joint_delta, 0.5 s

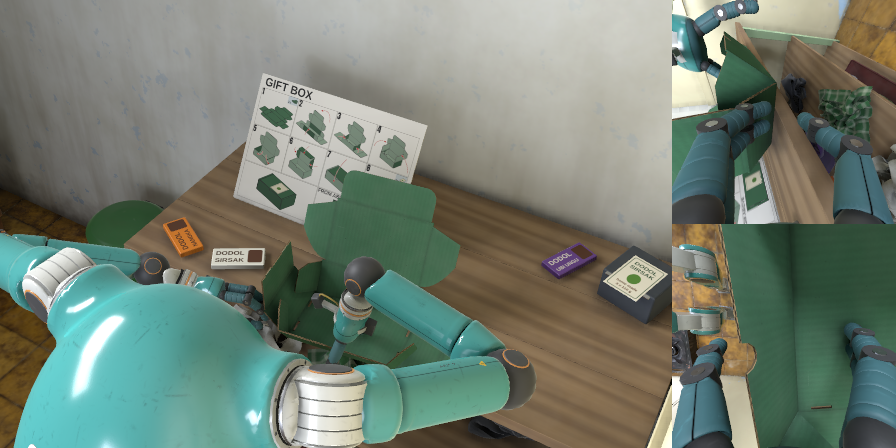R joints 79 52 -59 122 73 -85 76, 397 -64 775, -1 20 -98, 99 12 2, 126, tips 0 -74 146, 12 73 147, -12 78 145. L joints 28 73 -35 124 112 -18 -64, 397 125 775, 32 -85 -41, -13 38 -91, 29, tips 0 24 145, 12 -22 146, -12 -23 147. Torso joints 396. Base. Camera -532 -623 2032, 65 40 -65, 52 -85 0

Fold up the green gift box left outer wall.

R497495498480521500485491t500500500i500500500m500480506 L643509466490478364582502t500500500i500497500m500500500 B500500500
